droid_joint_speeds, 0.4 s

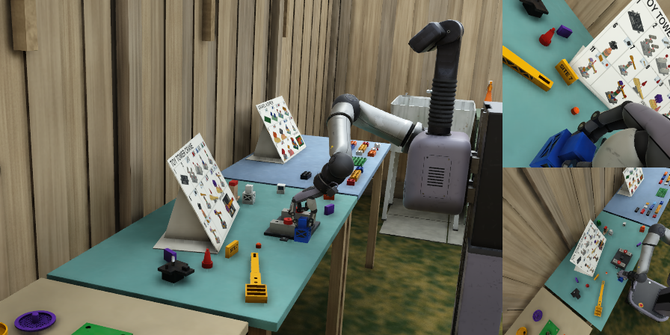R joints 113 0 70 112 -110 -78 118, 392 142 97, 0 0 -100, 100 -3 0, 18, tips 12 20 104, 21 51 105, 6 52 105, -8 34 49. Torso joints 659. Base. Camera 70 1680 651, 29 -93 -25, -95 -31 4

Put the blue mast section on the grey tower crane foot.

[0.09, 0.94, -0.01, 0.36, -0.01, 0.75, -1.51, 0.95, 0.000, 0.000, 0.000, 0.000, 0.000, 0.000, 0.000, 0.000, 0.000, 0.000, 0.002, -0.002, 0.000, 0.000, 0.000, 0.000]
